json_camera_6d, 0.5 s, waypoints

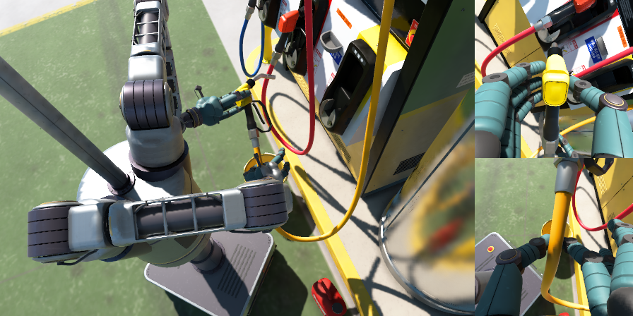R 104 43 1534, -6 -28 96, 94 -35 -4, 0, tips 0 -15 231, 37 124 232, 0 7 234, -37 124 232. L 19 -276 1512, 80 -41 44, 40 -18 -90, 48, tips 0 41 231, 37 -28 234, 0 -35 234, -37 -30 235. Camera 2184, -16 -47 -87
{"right": {"position": [0.104, 0.043, 1.534], "rotation": [-0.346, -0.896, -0.279, 0.936, -0.348, -0.044], "gripper": 0.000, "thumb": [0.000, -0.015, 0.231], "index": [0.037, 0.124, 0.232], "middle": [0.000, 0.007, 0.234], "ring": [-0.037, 0.124, 0.232]}, "left": {"position": [0.019, -0.276, 1.512], "rotation": [-0.447, -0.894, -0.025, 0.402, -0.176, -0.899], "gripper": 0.048, "thumb": [0.000, 0.041, 0.231], "index": [0.037, -0.028, 0.234], "middle": [0.000, -0.035, 0.234], "ring": [-0.037, -0.030, 0.235]}}

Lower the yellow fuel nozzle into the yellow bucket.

{"right": {"position": [0.111, 0.064, 1.554], "rotation": [-0.345, -0.895, -0.282, 0.937, -0.346, -0.046], "gripper": 0.000, "thumb": [0.000, 0.008, 0.221], "index": [0.037, 0.124, 0.232], "middle": [0.000, -0.025, 0.216], "ring": [-0.037, 0.125, 0.232]}, "left": {"position": [0.020, -0.271, 1.535], "rotation": [-0.455, -0.890, -0.031, 0.387, -0.167, -0.907], "gripper": 0.033, "thumb": [0.000, 0.019, 0.225], "index": [0.037, -0.019, 0.231], "middle": [0.000, -0.023, 0.231], "ring": [-0.037, -0.016, 0.230]}}
